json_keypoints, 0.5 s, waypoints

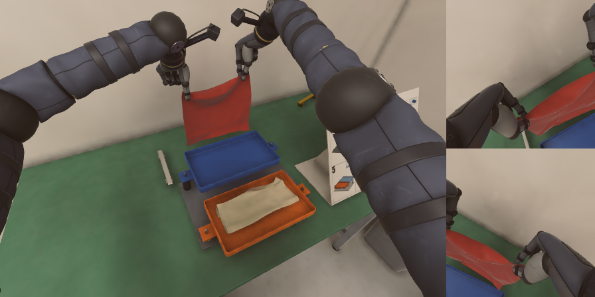R 764 -19 323, -6 12 -99, 89 45 0, 0, tips 14 31 125, 18 45 123, 6 45 63, -10 43 56, -22 42 51. L 682 147 299, 5 -12 -99, -89 -45 1, 1, tips 15 -26 124, 19 -40 122, 7 -45 63, -10 -43 56, -22 -42 51. Base. Head 3 45. Camera 131 4 616, 71 4 -71, 5 -100 0
{"right": {"points": [771.4, -32.4, 441.5, 755.0, -23.0, 322.6, 772.9, -14.1, 322.5], "thumb": [13.6, 31.0, 124.5], "index": [18.3, 44.6, 123.5], "middle": [6.3, 45.0, 62.7], "ring": [-9.9, 43.1, 55.9], "little": [-22.3, 41.6, 50.7]}, "left": {"points": [676.2, 161.1, 418.1, 672.5, 142.5, 299.2, 691.5, 152.1, 299.0], "thumb": [14.9, -26.3, 123.9], "index": [19.0, -40.3, 121.8], "middle": [6.5, -45.0, 62.7], "ring": [-10.5, -43.2, 55.7], "little": [-22.1, -42.2, 50.7]}, "base": [0.0, 0.0, 0.000], "head": [0.053, 0.784]}

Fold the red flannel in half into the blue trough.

{"right": {"points": [761.0, -40.4, 406.1, 744.7, -31.4, 287.1, 762.6, -22.5, 287.0], "thumb": [16.5, 46.9, 119.6], "index": [20.2, 32.6, 117.4], "middle": [6.3, 45.0, 62.8], "ring": [-10.1, 43.3, 55.3], "little": [-22.0, 41.6, 50.5]}, "left": {"points": [665.8, 154.5, 382.5, 662.7, 136.2, 263.5, 680.5, 145.2, 263.3], "thumb": [16.5, -42.2, 119.8], "index": [19.9, -30.2, 116.7], "middle": [6.6, -45.0, 62.6], "ring": [-10.7, -43.5, 55.5], "little": [-21.5, -41.5, 51.2]}}
